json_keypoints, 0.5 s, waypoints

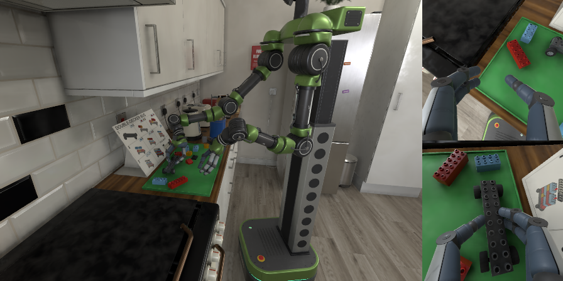R 679 69 958, 31 57 -76, 93 -34 12, 23, tips 0 -19 143, 12 19 145, -12 23 146. L 529 281 1023, 58 22 -78, 24 -97 -9, 42, tips 0 31 145, 12 -29 147, -12 -29 147. Base. Camera 557 1092 1460, -8 -93 -35, -100 9 0
{"right": {"points": [641.5, 0.3, 1049.1, 658.5, 75.9, 955.0, 698.5, 61.3, 960.2], "thumb": [0.0, -19.4, 143.4], "index": [11.5, 18.7, 145.2], "middle": [-11.5, 22.6, 146.3]}, "left": {"points": [459.0, 255.4, 1117.2, 536.3, 251.1, 1020.3, 521.3, 311.4, 1025.8], "thumb": [0.0, 30.6, 145.4], "index": [11.5, -28.9, 146.6], "middle": [-11.5, -28.9, 146.6]}, "base": [0.0, 0.0, 0.000]}

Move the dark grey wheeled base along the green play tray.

{"right": {"points": [600.4, 27.9, 1081.7, 646.3, 89.4, 988.5, 668.3, 72.6, 992.4], "thumb": [0.0, 5.8, 131.4], "index": [11.5, -0.1, 138.0], "middle": [-11.5, -2.3, 137.0]}, "left": {"points": [458.7, 255.2, 1117.4, 536.0, 250.8, 1020.5, 521.0, 311.7, 1026.1], "thumb": [0.0, 30.9, 145.5], "index": [11.5, -29.3, 146.7], "middle": [-11.5, -29.3, 146.7]}, "base": [0.0, -0.1, 0.000]}
